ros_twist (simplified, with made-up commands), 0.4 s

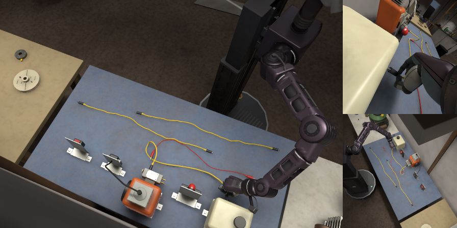R 245 -597 52, 3 -18 -98, -97 -24 1, 0, tips 13 30 91, 16 44 92, 5 37 55, -8 35 49, -18 35 44. Base. Camera 180 -891 1197, -27 32 -91, 74 68 2

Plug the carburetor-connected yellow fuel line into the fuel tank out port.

twist: {linear: {x: -0.015, y: 0.039, z: 0.015}, angular: {x: 0.00, y: 0.00, z: 0.00}}
gripper: {position: 0.000}
thumb: {thumb_x: 0.000, thumb_y: 0.000, thumb_z: 0.000}
index: {index_x: 0.000, index_y: 0.000, index_z: 0.000}
middle: {middle_x: 0.000, middle_y: 0.000, middle_z: 0.000}
ring: {ring_x: 0.000, ring_y: 0.000, ring_z: 0.000}
little: {little_x: 0.000, little_y: 0.000, little_z: 0.000}
cmd_vel: {linear: {x: 0.000, y: 0.000}, angular: {z: 0.000}}
